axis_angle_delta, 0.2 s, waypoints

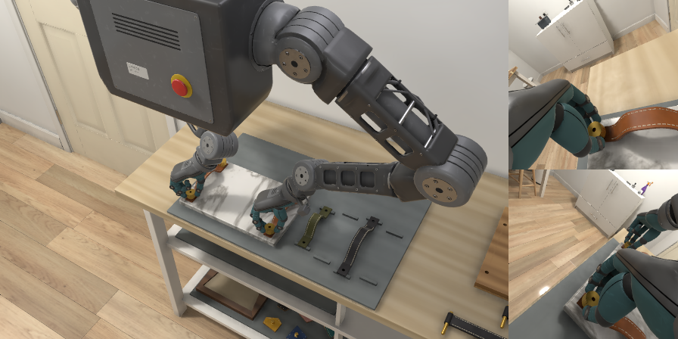R 70 -126 53, -1 0 -100, -27 96 0, 20, tips 15 30 124, 24 64 125, 6 66 125, -10 43 56. L 69 131 54, 0 0 -100, 39 -92 0, 20, tips 15 -29 124, 24 -65 125, 6 -64 126, -10 -43 56. Base. Camera -665 -621 1094, 59 43 -69, 54 -84 -6

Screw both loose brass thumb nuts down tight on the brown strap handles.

right position: 0.1 0.1 0.1; rotation: 0.04 -0.03 -1.00 11.0; gripper: 2.0; thumb: 0.0 -0.2 0.0; index: 0.0 0.1 0.0; middle: 0.0 0.1 0.0; ring: 0.0 -0.1 0.0
left position: 0.0 0.0 0.0; rotation: 0.01 -0.01 -1.00 14.2; gripper: 2.2; thumb: 0.0 0.2 0.0; index: -0.1 -0.1 0.0; middle: 0.0 -0.2 0.0; ring: 0.0 0.0 0.0
base: 0.0 0.0 0.0
